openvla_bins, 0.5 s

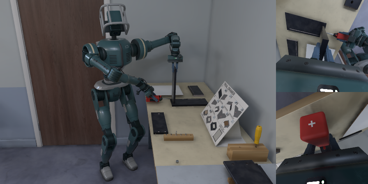R 149 53 2006, 67 61 41, -2 -54 84, 42. L 288 -167 1923, 2 93 36, -100 3 -2, 15. Base. Camera 829, -1 -93 -36

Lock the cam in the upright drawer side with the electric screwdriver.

112 127 126 128 128 128 74 128 114 122 128 128 128 0 128 128 128
